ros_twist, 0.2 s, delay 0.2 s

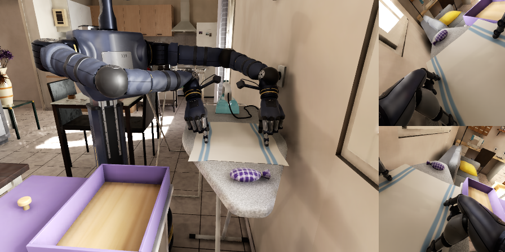R 483 157 894, 22 22 -95, 70 -72 0, 71, tips 15 -12 123, 15 105 124, 6 43 75, -10 40 66, -21 39 60. L 628 298 894, -1 0 -100, -70 72 1, 71, tips 15 12 123, 15 -104 124, 6 -44 74, -10 -40 66, -21 -39 60. Base. Camera 1026 -368 1192, -73 60 -33, 63 77 0

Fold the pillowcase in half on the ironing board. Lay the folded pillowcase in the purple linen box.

right_twist: {linear: {x: 0.001, y: 0.003, z: -0.008}, angular: {x: 0.00, y: 0.00, z: 0.00}}
right_gripper: {position: 0.072}
right_thumb: {thumb_x: 0.000, thumb_y: 0.000, thumb_z: 0.000}
right_index: {index_x: 0.000, index_y: 0.000, index_z: 0.000}
right_middle: {middle_x: 0.000, middle_y: 0.000, middle_z: 0.000}
right_ring: {ring_x: 0.000, ring_y: 0.000, ring_z: 0.000}
right_little: {little_x: 0.000, little_y: 0.000, little_z: 0.000}
left_twist: {linear: {x: 0.000, y: 0.000, z: -0.012}, angular: {x: 0.00, y: 0.00, z: 0.00}}
left_gripper: {position: 0.071}
left_thumb: {thumb_x: 0.000, thumb_y: 0.000, thumb_z: 0.000}
left_index: {index_x: 0.001, index_y: -0.004, index_z: -0.005}
left_middle: {middle_x: 0.000, middle_y: 0.000, middle_z: 0.000}
left_ring: {ring_x: 0.000, ring_y: 0.000, ring_z: 0.000}
left_little: {little_x: 0.000, little_y: 0.000, little_z: 0.000}
cmd_vel: {linear: {x: 0.000, y: 0.000}, angular: {z: 0.00}}
